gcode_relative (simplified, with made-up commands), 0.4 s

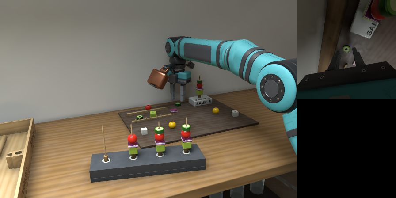R 908 315 48, 0 0 -100, -65 -76 0, 37. Base. Camera -182 475 419, 95 -3 -32, -4 -100 -5

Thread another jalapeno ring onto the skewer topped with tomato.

G91 G1 X0.4 Y0.1 Z-16.3
